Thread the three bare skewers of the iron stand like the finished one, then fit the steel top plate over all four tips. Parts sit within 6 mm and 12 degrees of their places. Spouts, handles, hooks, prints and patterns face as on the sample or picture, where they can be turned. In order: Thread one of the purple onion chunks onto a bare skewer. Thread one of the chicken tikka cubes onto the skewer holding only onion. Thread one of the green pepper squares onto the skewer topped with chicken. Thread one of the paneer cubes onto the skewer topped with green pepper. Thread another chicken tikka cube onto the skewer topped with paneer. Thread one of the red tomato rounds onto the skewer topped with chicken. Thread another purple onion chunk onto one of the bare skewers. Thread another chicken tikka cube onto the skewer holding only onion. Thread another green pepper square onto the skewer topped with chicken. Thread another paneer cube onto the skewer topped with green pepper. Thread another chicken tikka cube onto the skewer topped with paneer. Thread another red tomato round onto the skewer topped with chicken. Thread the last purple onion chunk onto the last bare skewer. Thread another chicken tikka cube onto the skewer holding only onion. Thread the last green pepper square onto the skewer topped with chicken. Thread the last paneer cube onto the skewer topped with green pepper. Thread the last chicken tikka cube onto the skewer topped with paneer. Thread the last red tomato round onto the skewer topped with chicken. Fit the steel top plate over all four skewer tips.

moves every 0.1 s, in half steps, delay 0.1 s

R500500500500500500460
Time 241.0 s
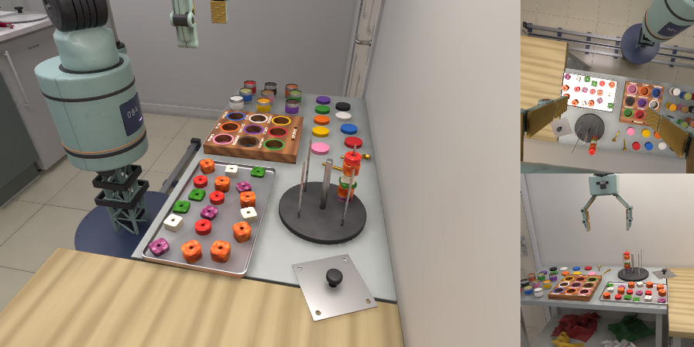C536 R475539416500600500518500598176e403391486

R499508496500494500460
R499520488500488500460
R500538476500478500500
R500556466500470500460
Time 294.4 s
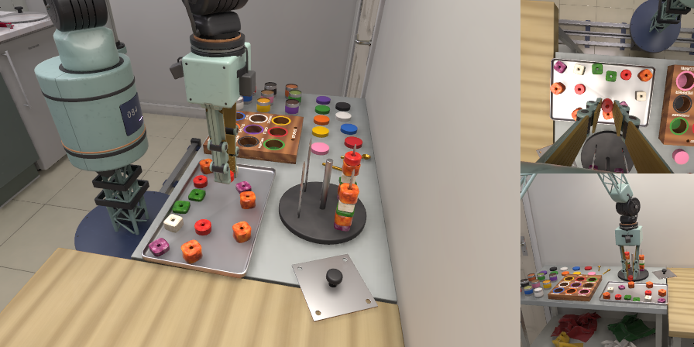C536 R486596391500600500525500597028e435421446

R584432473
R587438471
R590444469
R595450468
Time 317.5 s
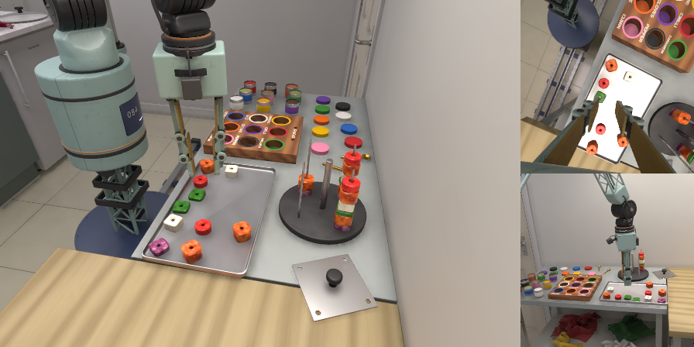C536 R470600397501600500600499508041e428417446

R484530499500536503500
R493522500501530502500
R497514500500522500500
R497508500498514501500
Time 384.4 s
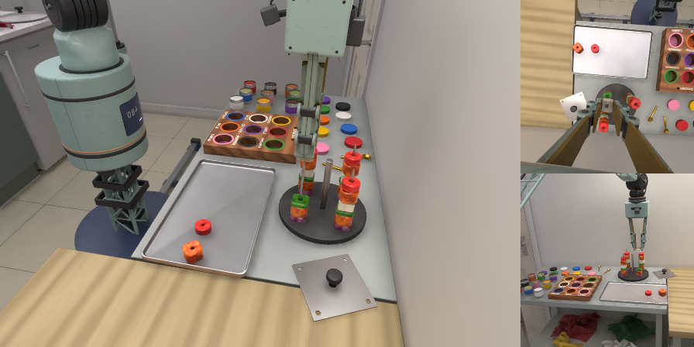C536 R523573378500600500526500597028e448429447

R500510500
R500518500
R500522500
R500524500
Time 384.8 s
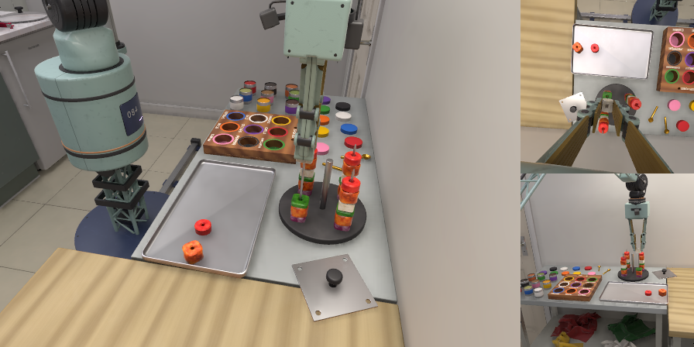C536 R522575378500600500526500597028e448429446

R500536500
R500556500
R500574500
R500580500
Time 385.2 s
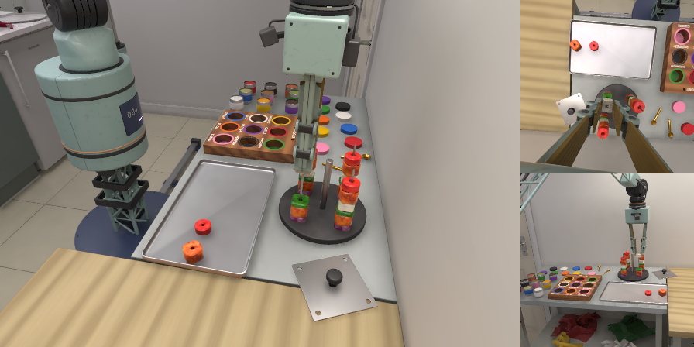C536 R522582378500600500526500597028e450432444

R500572500
R500558500
R500538500
R500522500
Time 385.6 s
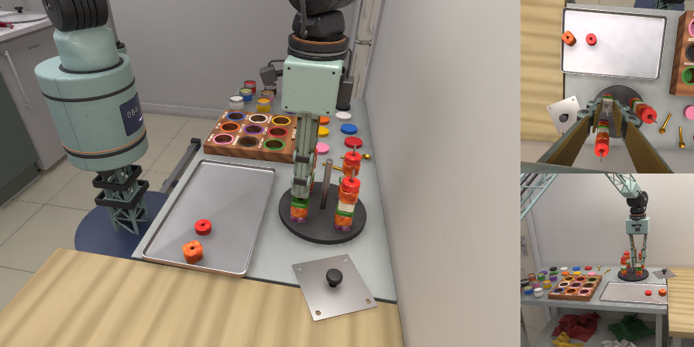C536 R522596378500600500526500597028e454439441

hold
hold
hold
R500506500500500500514
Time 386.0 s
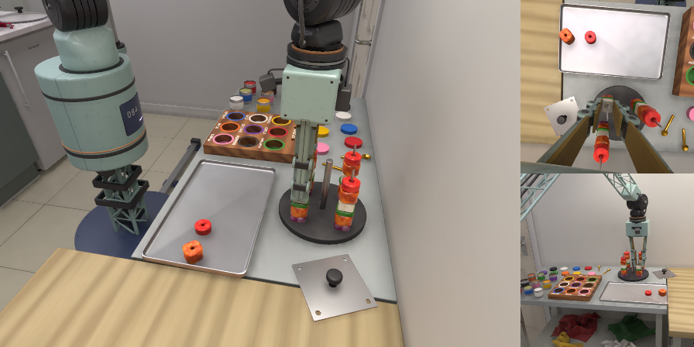C536 R522599378500600500526500597028e455440440

hold
R500504500
hold
R500486500
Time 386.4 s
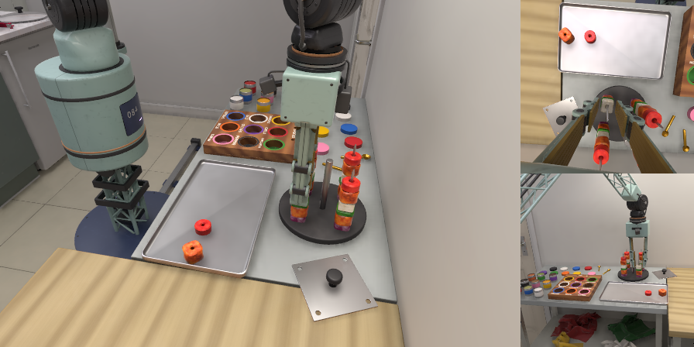C536 R522599378500600500526500597042e455440440

R500468500
R500438500
R500412500500498500500
R489408495500492500500
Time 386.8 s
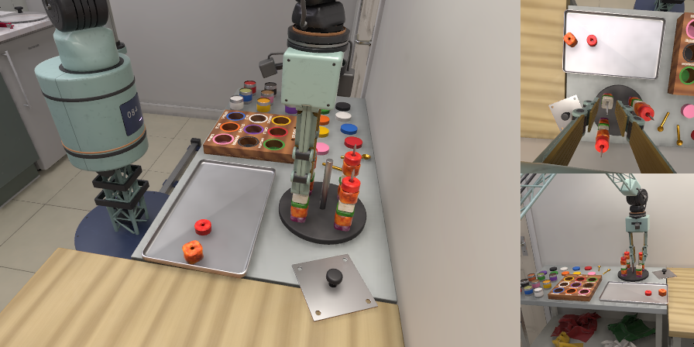C536 R523590378500600499525500597042e453436442

R472428488501482502500
R448462475503474500500
R423494463503470500500
R406518456501470502500
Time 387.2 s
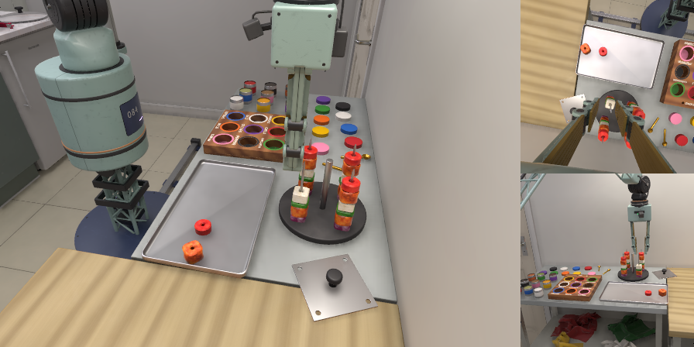C536 R515577375500600500511500599042e445428445

R403536455501472502500
R405544459500472500500
R407548457498472501500
R411552460500472503500
